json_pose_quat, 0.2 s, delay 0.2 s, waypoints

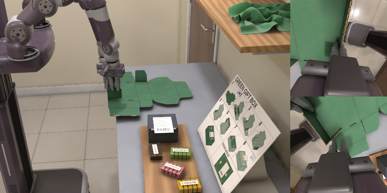R 439 -123 968, 5 13 -99, 95 -31 1, 15. L 396 16 906, 0 -24 -97, -100 -2 0, 7. Base. Camera 460 -1665 1768, 7 87 -49, 100 -9 -2
{"right": {"position": [0.439, -0.123, 0.968], "rotation": [0.038, -0.808, -0.586, -0.058], "gripper": 0.015}, "left": {"position": [0.396, 0.016, 0.906], "rotation": [0.086, 0.710, -0.693, 0.086], "gripper": 0.007}, "base": [0.000, 0.000, 0.000]}

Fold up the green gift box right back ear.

{"right": {"position": [0.484, -0.141, 0.973], "rotation": [0.090, -0.890, -0.432, -0.112], "gripper": 0.008}, "left": {"position": [0.396, 0.017, 0.924], "rotation": [0.101, 0.709, -0.691, 0.099], "gripper": 0.000}}
